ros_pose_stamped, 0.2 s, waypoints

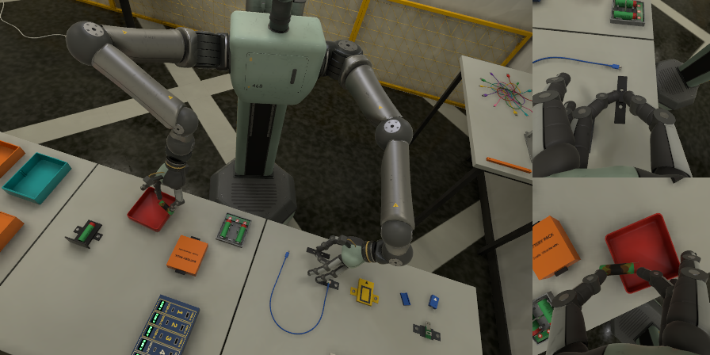R 480 -345 84, 32 -28 -91, -69 -72 -2, 44, tips 0 -31 145, 23 87 141, 0 31 146, -23 81 144. L 651 148 74, -25 -68 -69, -94 33 1, 3, tips 0 12 145, 23 -78 145, 0 -9 147, -23 -78 145. Base. Camera 975 -137 969, -56 11 -82, 5 99 11
right_pose: {position: {x: 0.4802, y: -0.3455, z: 0.0842}, orientation: {x: 0.906, y: -0.364, z: 0.203, w: 0.071}}
right_gripper: {position: 0.0440}
right_thumb: {thumb_x: 0.0000, thumb_y: -0.0312, thumb_z: 0.1449}
right_index: {index_x: 0.0230, index_y: 0.0874, index_z: 0.1410}
right_middle: {middle_x: 0.0000, middle_y: 0.0306, middle_z: 0.1461}
right_ring: {ring_x: -0.0230, ring_y: 0.0812, ring_z: 0.1440}
left_pose: {position: {x: 0.6508, y: 0.1478, z: 0.0744}, orientation: {x: 0.533, y: -0.751, z: 0.222, w: 0.322}}
left_gripper: {position: 0.0031}
left_thumb: {thumb_x: 0.0000, thumb_y: 0.0115, thumb_z: 0.1452}
left_index: {index_x: 0.0230, index_y: -0.0777, index_z: 0.1447}
left_middle: {middle_x: 0.0000, middle_y: -0.0093, middle_z: 0.1469}
left_ring: {ring_x: -0.0230, ring_y: -0.0779, ring_z: 0.1449}
base: {forward: 0.0000, left: 0.0000, turn_left: 0.000}

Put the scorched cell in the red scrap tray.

right_pose: {position: {x: 0.4713, y: -0.3746, z: 0.0826}, orientation: {x: 0.924, y: -0.296, z: 0.233, w: 0.067}}
right_gripper: {position: 0.0296}
right_thumb: {thumb_x: 0.0000, thumb_y: -0.0141, thumb_z: 0.1401}
right_index: {index_x: 0.0230, index_y: 0.0873, index_z: 0.1411}
right_middle: {middle_x: 0.0000, middle_y: 0.0063, middle_z: 0.1387}
right_ring: {ring_x: -0.0230, ring_y: 0.0808, ring_z: 0.1442}
left_pose: {position: {x: 0.6507, y: 0.1471, z: 0.0749}, orientation: {x: 0.532, y: -0.751, z: 0.221, w: 0.321}}
left_gripper: {position: 0.0000}
left_thumb: {thumb_x: 0.0000, thumb_y: 0.0034, thumb_z: 0.1421}
left_index: {index_x: 0.0230, index_y: -0.0778, index_z: 0.1446}
left_middle: {middle_x: 0.0000, middle_y: 0.0028, middle_z: 0.1418}
left_ring: {ring_x: -0.0230, ring_y: -0.0778, ring_z: 0.1450}
